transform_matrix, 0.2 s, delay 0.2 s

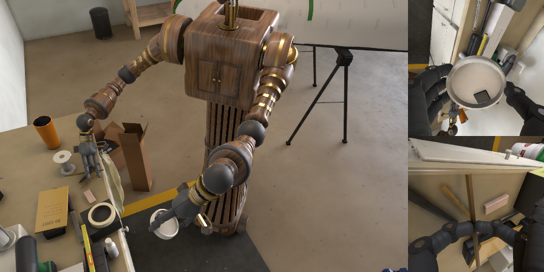R 508 -476 56, 55 23 -80, 42 75 50, 1, tips 0 -13 129, 23 91 139, 0 6 131, -23 91 138. L 759 72 376, 28 -54 -79, 76 -38 53, 78, tips 0 49 144, 23 -41 146, 0 -47 146, -23 -42 146. Camera 1135 326 1165, -66 -25 -70, -36 93 1
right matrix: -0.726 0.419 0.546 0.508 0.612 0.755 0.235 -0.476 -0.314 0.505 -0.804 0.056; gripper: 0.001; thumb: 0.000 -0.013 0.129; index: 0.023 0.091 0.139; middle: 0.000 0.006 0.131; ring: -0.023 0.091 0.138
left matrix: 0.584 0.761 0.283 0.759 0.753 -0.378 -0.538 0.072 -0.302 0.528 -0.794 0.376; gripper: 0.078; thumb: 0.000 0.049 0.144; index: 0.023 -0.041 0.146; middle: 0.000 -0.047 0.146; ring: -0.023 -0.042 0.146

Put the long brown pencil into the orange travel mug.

right matrix: -0.496 0.432 0.753 0.532 0.816 0.528 0.235 -0.485 -0.296 0.731 -0.615 0.074; gripper: 0.000; thumb: 0.000 -0.010 0.128; index: 0.023 0.095 0.135; middle: 0.000 0.001 0.129
left matrix: 0.584 0.761 0.285 0.760 0.754 -0.377 -0.539 0.072 -0.303 0.529 -0.793 0.377; gripper: 0.063; thumb: 0.000 -0.002 0.128; index: 0.023 -0.012 0.140; middle: 0.000 -0.016 0.141; ring: -0.023 -0.012 0.140
